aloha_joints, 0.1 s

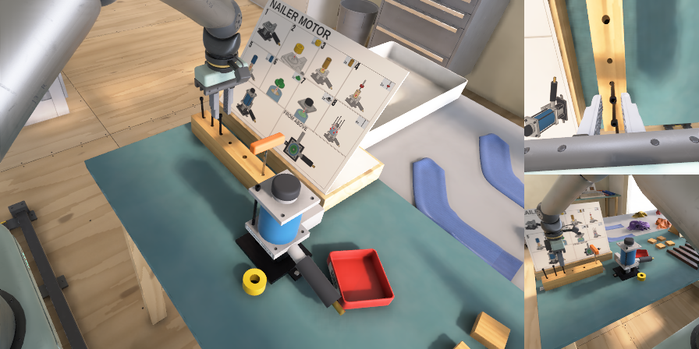R joints -19 50 8 76 -8 55 120, 616 260 945, 1 0 -100, -100 1 -1, 24. Torso joints 575. Camera 200 -342 1474, 49 51 -71, 78 -62 9
[-0.336, 0.865, 0.148, 1.320, -0.140, 0.955, 2.089, 0.22, 0.575]

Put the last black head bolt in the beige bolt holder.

[-0.317, 0.808, 0.157, 1.347, -0.137, 0.985, 2.046, 0.22, 0.575]
